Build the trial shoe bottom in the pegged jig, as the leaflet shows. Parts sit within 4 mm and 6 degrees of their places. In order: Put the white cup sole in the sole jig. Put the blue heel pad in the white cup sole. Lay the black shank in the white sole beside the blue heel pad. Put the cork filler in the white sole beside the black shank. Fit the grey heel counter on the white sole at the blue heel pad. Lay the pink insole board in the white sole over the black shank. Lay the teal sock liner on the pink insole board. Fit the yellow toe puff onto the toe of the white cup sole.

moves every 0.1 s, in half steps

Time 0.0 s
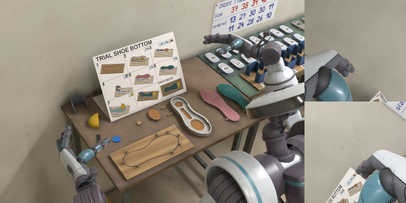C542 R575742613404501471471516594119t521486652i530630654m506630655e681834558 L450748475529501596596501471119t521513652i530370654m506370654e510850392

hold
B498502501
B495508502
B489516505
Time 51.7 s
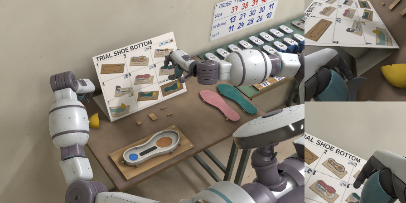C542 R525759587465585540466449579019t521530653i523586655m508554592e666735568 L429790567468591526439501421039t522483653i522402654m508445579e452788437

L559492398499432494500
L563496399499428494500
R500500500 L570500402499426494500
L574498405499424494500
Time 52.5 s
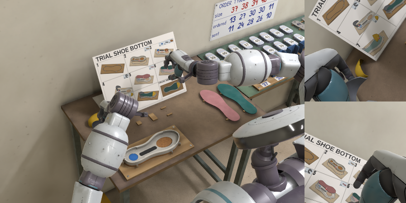C542 R525759587465585540466449579019t521530653i523586655m508554592e666735568 L460788525467594491538505407039t522483653i522402654m508445579e449798416

L579496441498458498500e480442512
L581496443497470496500e465404498
L592498437e459380487
L590500437496494499500e466380490
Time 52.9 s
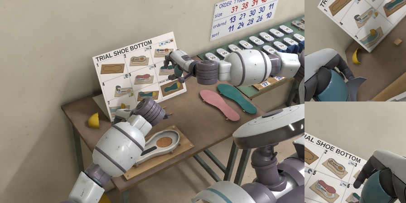C542 R525759587465585540466449579019t521530653i523586655m508554592e666735568 L478788512470594485557505418039t522483653i522402654m508445579e443781415

L576508448e479410498
L553512466e488444500
L525510483e496474501
hold
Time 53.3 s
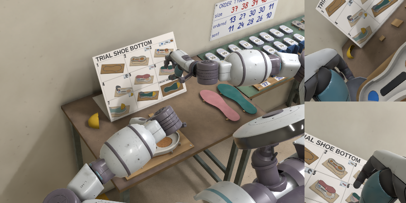C542 R525759587465585540467449579019t521530653i523586655m508554592e666735568 L490790504470594484557504418039t522483653i522402654m508445579e440768415

hold
hold
hold
hold
L500498502
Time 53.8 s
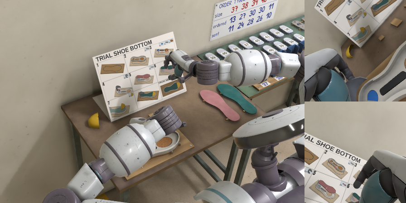C542 R525759587465585540466449579019t521530653i523586655m508554592e666735568 L490790504471594483558503418039t522483653i522402654m508445579e440768415

L501498504
hold
hold
hold
L504506497e497492496
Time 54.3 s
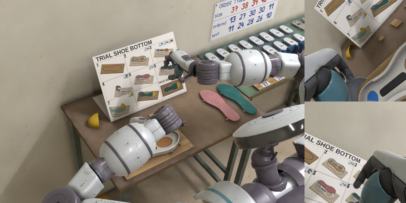C542 R525759587465585540467449579019t521530653i523586655m508554592e666735568 L490790505471594483558503418039t522483653i522402654m508445579e440767415

L506514497500502500500e497486494
L504518497e496486491
L500518498e499488492
L498514498498500500500e497484492
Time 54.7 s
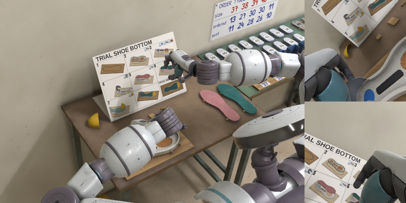C542 R525759587465585540467449579019t521530653i523586655m508554592e666735568 L490793504471594483557503418039t522483653i522402654m508445579e440765414

L498512498e497482496
L500510500497500505500t499490499e499482506
L502512502495500507500e501484514
L505514503494500509500e505482526
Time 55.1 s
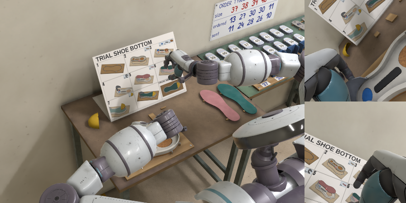C542 R525759587465585540467449579019t521530653i523586655m508554592e666735568 L490795504468593481557503418039t521483653i522402654m508445579e439761415

L505516503492500512500e506482531
L505510503e504488522
L502504502
hold
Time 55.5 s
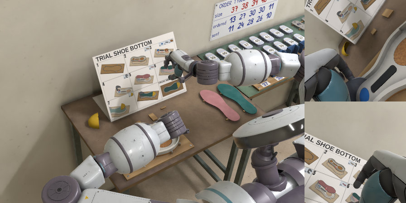C542 R525759587465585540467449579019t521530653i523586655m508554592e666735568 L491797505463590478557503418039t521483653i522402654m508445579e440759419

hold
hold
Lt501493500i501507500
L500500500500500502500t500498500i500502500
Lt500501500i500499500
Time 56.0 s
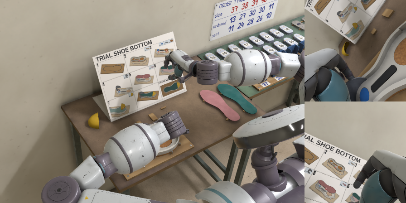C542 R525759587465585540467449579019t521530653i523586655m508554592e666735568 L491797505463590478557503418039t521483653i522402655m508445579e440759419

hold
Lt500501500
Lt500501500i500499500
Lt500503500i500497500
Lt500506500i500494500m500501504
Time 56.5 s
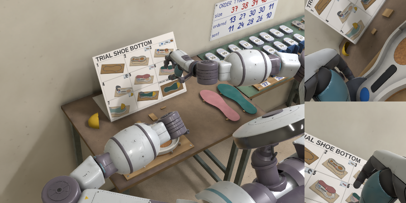C542 R525759587465585540466449579019t521530653i523586655m508554592e666735568 L491797504463590478557503418042t521485653i522400655m508445579e440759419

Lt500505500m500501508
Lt500502500i500497500m500502509
Lm500500508
Lm500500506
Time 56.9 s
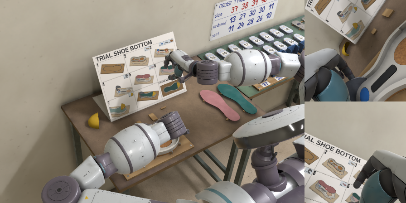C542 R525759587465585540466449579019t521530653i523586655m508554592e666735568 L491797504463590478557503418048t521489653i521394655m508446588e440759419

Lm500499504
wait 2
Lm500500501
hold
L500500498
hold
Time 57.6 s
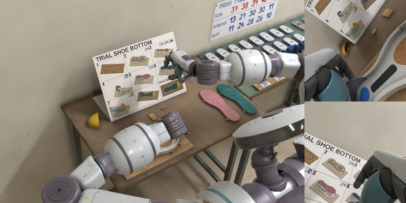C542 R525759587465585540466449579019t521530653i523586655m508554592e666735568 L491797504463590478557503418048t521489653i521394655m508446593e440759419

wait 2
Rt500499501i499502501
Rt500490502i499513502
Rt500474502i499524501
Rt500467500i499536498
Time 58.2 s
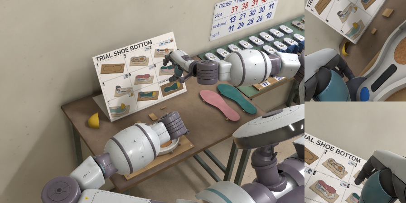C542 R525759587465585540466449579044t521514656i522603657m508554593e666735568 L491797504463590478557503418048t521489653i521394655m508446593e440759419

Rt501467497i500528497
Ri500517497
Rt500488497i500508498
hold
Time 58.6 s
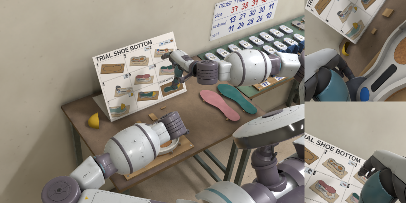C542 R525759587465585540466449579084t522487652i521628653m508554593e666735568 L491797504463590478557503418048t521489653i521394655m508446593e440759419

hold
hold
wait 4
R529512501499486496500t500506501i500499500 L500462500e498446502
R559524502499472494500t500510502i500496501 L496422503e495396497
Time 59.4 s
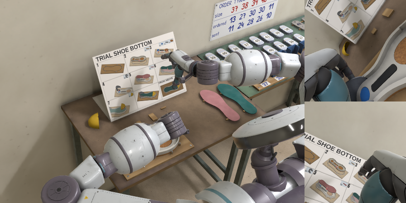C542 R525759587465585539466449579086t521486652i521629653m508554593e669736568 L491797504463590478557503418048t521489653i521394655m508446593e440755419

R594532503500458490500t500512502i500493502 L486394513510498498500e496404480
R610540503505446483500t500512501i500491502 L472392523521496494500e495440460
R606542501510440476500t500512500i500490501 L444412539529494493500e494448444
R595540499515440473500t500510500i500489500 L422434553533494494500e493462438
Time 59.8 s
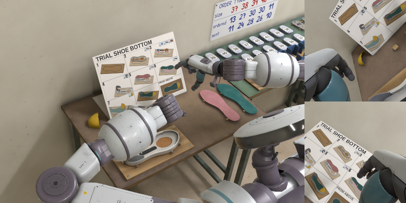C542 R547768587465589530433454558064t522502654i521619655m508554593e699740557 L485774510466593489559512420048t521489653i521394655m508446593e439739412

R582534502513444473500t500509500i500490500 L419456557533494494500
R572530503510450476500t500508497i500490500 L426474554532494496500
R563524503508454478500t501510490i500490496 L430482551530494497500
R560524504504458479500t502510485i501490491e536490473 L432488551530496499500e497518472
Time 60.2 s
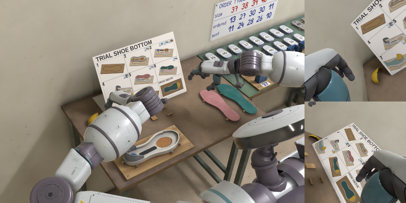C542 R561774587470591527412462528048t522512652i522607655m508554593e715740548 L471767520469595506563525426048t521489653i521394655m508446593e438740403

R558524504500458478500t501505492i501492489 L434488548530496499500
R557522502498458478500t500501496i501496492 L435488548528496499500
R563530503493454475500t500501496i501497494 L428488553531494501500
R570536506487448472500i501498495 L418486563533494500500e499522492
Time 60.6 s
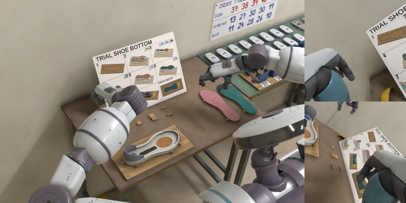C542 R576780587479596520402479496035t523520641i523596643m508554593e719740545 L455763533470592526566540436048t521489653i521394655m508446593e437743400

R574548505483442471500 L414486566533494500500e500530502
R574562505479438471500t500500499 L416484566529494501500e500530510
R558570504479446475500 L439492547519496503500
R535568504487462482500 L472500523
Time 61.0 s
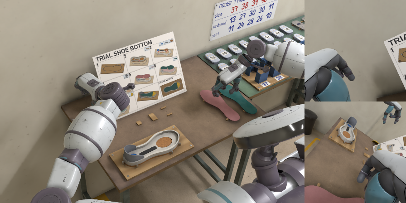C542 R591793587492600501409494458033t523521637i524595639m508554593e714742548 L439760546468586541569550447048t521489653i521394655m508446593e437748401

R516546501494478489500 L495500507504500501500
R506520499497490494500
hold
R500500500
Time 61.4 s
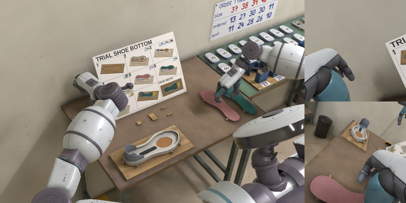C542 R593798587497600498414496449033t523521637i524595639m508554593e711743551 L438759547468585542568551448048t521489653i521394655m508446593e437749401

hold
hold
R501528496
R501554494500502500500
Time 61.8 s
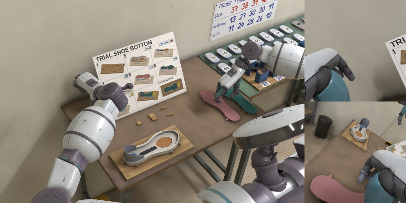C542 R593800587497600498414497449033t523521637i524595639m508554593e711744551 L438759547468585542568551448048t521489653i521394655m508446593e437749402

R501558496
R500544498
R498528498
R500518498
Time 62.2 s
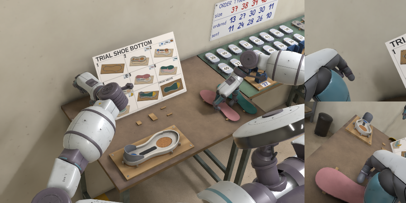C542 R593810586497600498414497450033t523521637i524595639m508554593e711747551 L438760547468585542568551448048t521489653i521394655m508446593e437749402

R500508500
hold
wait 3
Rt501502497i501499497
Rt501505496i501495496
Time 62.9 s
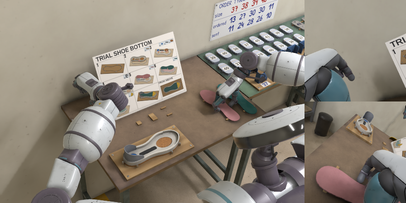C542 R593811586497600498414497450031t524522636i524594637m508554593e711747551 L438760547468585542568551448048t521489653i521394655m508446593e437749401

hold
Rt500504499i500496499
Rt499498502i500499499
Rt500499502i501497499m500500499
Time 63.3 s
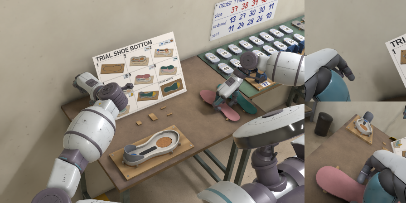C542 R593811586497600498414497450027t524525634i525590635m508554593e711747551 L438760547468585542568551448048t521489653i521394655m508446593e437749402

Rt500501501i501496499m500500497
Rt500503500m500499496
Rt500505498i500496499m500500496
Ri500495499m500500496
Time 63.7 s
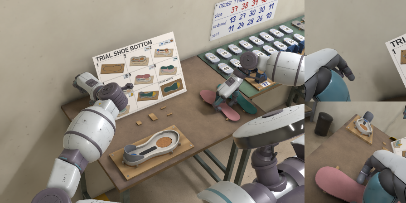C542 R593811586497600498414497450026t524525635i525589635m508554588e711747551 L438760547468585542568551448048t521489653i521394655m508446593e437749401

Rt501505498m500500496
R500496500t501506497i501493498m500500496
R498478500500504500500m500500496
R493456495500510500500m500500496
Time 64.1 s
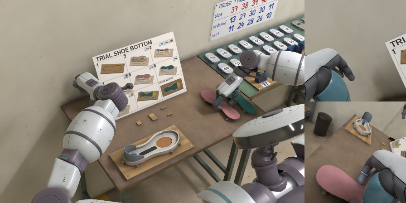C542 R592808586497600498413497452025t525526633i525589635m508554583e711747551 L438760547468585542568551448048t521489653i521394655m508446593e437749401

R469436473500522498500e504476497
R440430448500536498500m500501497e502470498
R418446429500546498500e492472503 L500500498
R409470421498552498500e483476509
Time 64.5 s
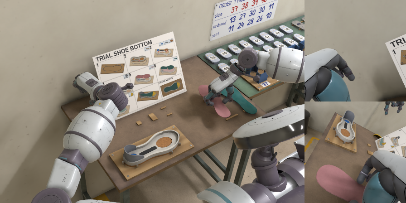C542 R579796575499600498403499477026t525526633i525589635m508555580e711741550 L438759547468585542568551448048t521489653i521394655m508446593e437749402

R413490422496552501500e472480515
R421496431498550500500e467478518
R426496436498548502500e459470520
R426496436498548502500e452472525
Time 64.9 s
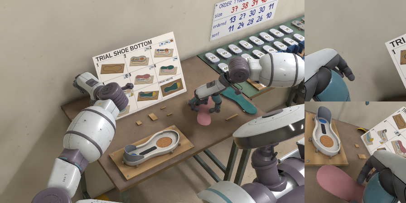C542 R565795562499600496400499509026t525526633i525589635m508555580e704736554 L438759547468585542568552448048t521489653i521394655m508446593e437749402

R428496436498548500500e439484531
R425494434498550500500e422508540
R421498431498552502500e401532546 Le500500500
R416496430498554502500e375544549
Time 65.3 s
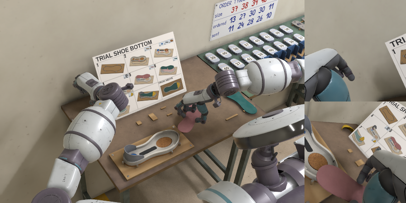C542 R547794547496600495412499548026t525526633i525589635m508555580e688736562 L438760547468585542568551448048t521489653i521394655m508446593e437749401

R411494424498556502500e352524547
R409494421498556502500e328498537
R406494417498552502500e313482523
R404494420498546500500e311478510
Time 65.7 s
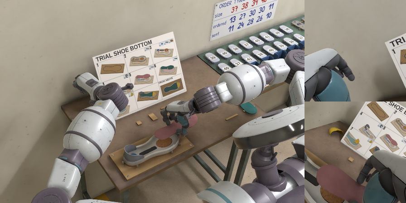C542 R527793530492600494437500578026t525526633i525589635m508555580e654738570 L438760547468585542568551448048t521489653i521394655m508446593e437749402

R419500431500536500500e335484497
R439510446500526500500e372498490
R466512468500516500500e426504493
Re469502495
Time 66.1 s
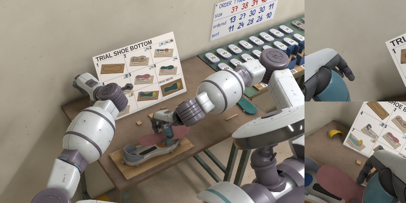C542 R516794521491599495451500587026t525526633i525589635m508555580e627737569 L438760547468585542568551448048t521489653i521394655m508446593e437749402

hold
R502500500
hold
R486504490502496498500
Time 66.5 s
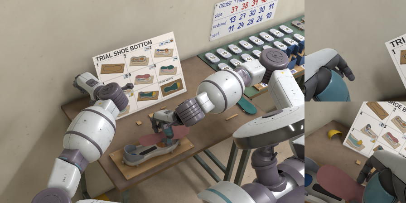C542 R516794521491600495451500587026t525526633i525589635m508555580e627737569 L438760547468585542568551448048t521489653i521394655m508446593e437749402

R467508477501494496500
R454510470499494494500e441496488
R452510470499494494500e441494486
R461510473
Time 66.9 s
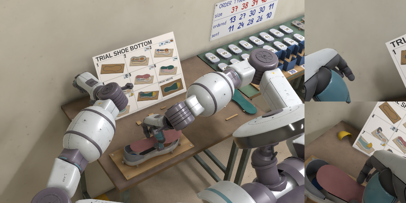C542 R507796515496600494447503585026t525526633i525589635m508555580e616736567 L438760547468585542568551448048t521489653i521394655m508446593e437748401

R470514479
R482514489500498500500
R491520496
R498522498
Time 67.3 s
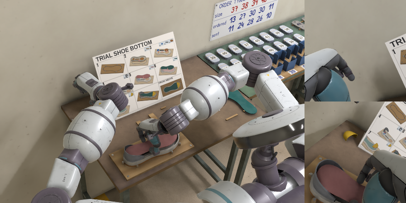C542 R504800512496600494446503584026t525526633i525589635m508555580e610738565 L438760547468585542568551448048t521489653i521394655m508446593e437748401

R500524498
R502516500
Rt499504499m500501499
R500500500t500502499i501497499
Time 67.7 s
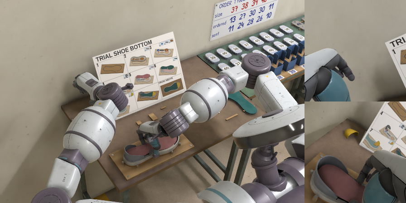C542 R504802512496600494446503584026t525526633i525589635m508556579e610740565 L438760547468585542568551448048t521489653i521394655m508446593e437748401

Rt500499500i500501500m500499500
Rm500499501
hold
Rt500498500i500502500
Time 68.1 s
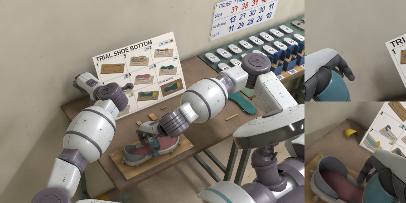C542 R504802512496600494446503584027t525526633i525590636m508555580e610741565 L438760547468585542568551448048t521489653i521394655m508446593e437748401

Rt499497502i499504501m500499505
Ri499503501m500499508
Rm500499509
Rm500500508
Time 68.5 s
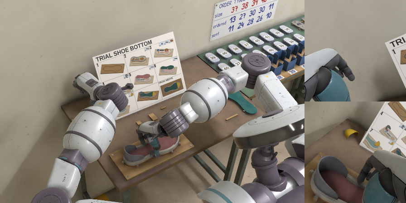C542 R504802512496600494446503584031t524523635i524593637m508554588e610740565 L438760547468585542568551448048t521489653i521394655m508446593e437748401

hold
Rm500501503
hold
Rt500500501i500501501
R505476503500498500500t500499502i500501502m500500501e508480501
